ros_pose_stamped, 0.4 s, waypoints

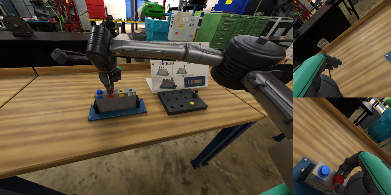R 563 25 127, 1 -1 -100, 100 -2 1, 16, tips 16 30 124, 23 61 125, 6 61 124, -10 43 56, -22 42 51. L 481 303 299, 0 0 -100, -100 0 0, 96, tips 15 12 123, 21 -106 124, 4 -106 125, -13 -107 122, -28 -104 102. Base. Head -15 28. Camera 177 -24 384, 74 -23 -63, -25 -97 5
right_pose: {position: {x: 0.5625, y: 0.0248, z: 0.1267}, orientation: {x: 0.713, y: 0.701, z: 0.000, w: 0.005}}
right_gripper: {position: 0.0157}
right_thumb: {thumb_x: 0.0157, thumb_y: 0.0303, thumb_z: 0.1236}
right_index: {index_x: 0.0232, index_y: 0.0609, index_z: 0.1248}
right_middle: {middle_x: 0.0057, middle_y: 0.0610, middle_z: 0.1243}
right_ring: {ring_x: -0.0097, ring_y: 0.0428, ring_z: 0.0558}
right_little: {little_x: -0.0219, little_y: 0.0419, little_z: 0.0512}
left_pose: {position: {x: 0.4805, y: 0.3031, z: 0.2991}, orientation: {x: -0.707, y: 0.707, z: 0.000, w: 0.000}}
left_gripper: {position: 0.0960}
left_thumb: {thumb_x: 0.0151, thumb_y: 0.0120, thumb_z: 0.1231}
left_index: {index_x: 0.0211, index_y: -0.1057, index_z: 0.1242}
left_middle: {middle_x: 0.0040, middle_y: -0.1062, middle_z: 0.1253}
left_ring: {ring_x: -0.0125, ring_y: -0.1069, ring_z: 0.1215}
left_little: {little_x: -0.0281, little_y: -0.1044, little_z: 0.1022}
base: {forward: 0.0000, left: 0.0000, turn_left: 0.000}
head: {pan: -0.262, tilt: 0.489}

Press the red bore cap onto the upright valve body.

right_pose: {position: {x: 0.5625, y: 0.0248, z: 0.1327}, orientation: {x: 0.712, y: 0.702, z: -0.006, w: 0.002}}
right_gripper: {position: 0.0008}
right_thumb: {thumb_x: 0.0168, thumb_y: 0.0501, thumb_z: 0.1177}
right_index: {index_x: 0.0216, index_y: 0.0510, index_z: 0.1215}
right_middle: {middle_x: 0.0056, middle_y: 0.0527, middle_z: 0.1211}
right_ring: {ring_x: -0.0098, ring_y: 0.0425, ring_z: 0.0559}
right_little: {little_x: -0.0213, little_y: 0.0412, little_z: 0.0514}
left_pose: {position: {x: 0.4821, y: 0.3028, z: 0.2995}, orientation: {x: -0.707, y: 0.707, z: 0.000, w: 0.000}}
base: {forward: 0.0002, left: 0.0005, turn_left: 0.000}
